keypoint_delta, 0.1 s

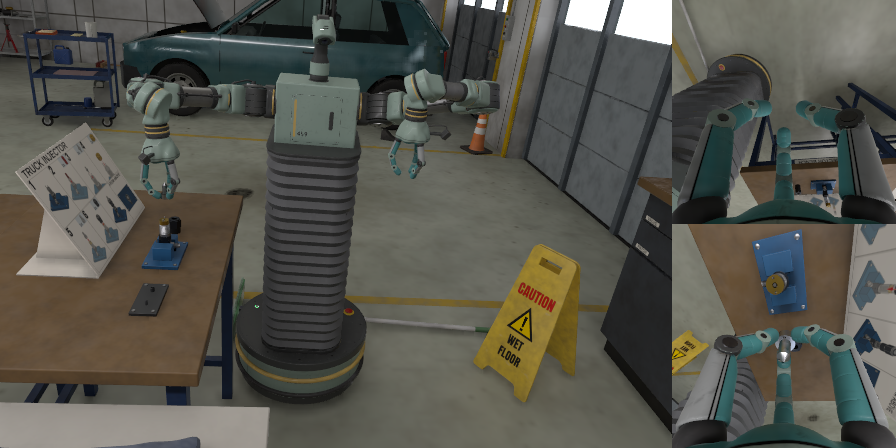R -402 554 1299, 9 99 -5, -80 10 59, 19, tips 0 -16 146, 16 9 146, -16 9 146. L 247 487 1436, 1 100 0, 46 0 -89, 33, tips 0 24 146, 21 -12 147, -22 -13 147. Base. Camera 711, 4 42 91, 100 -8 0

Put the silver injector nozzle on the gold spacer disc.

R508501449489501510510498489t500507497i491494495m510494496 L500500500503500496498500504t500500500i500500500m500500500 B500500500
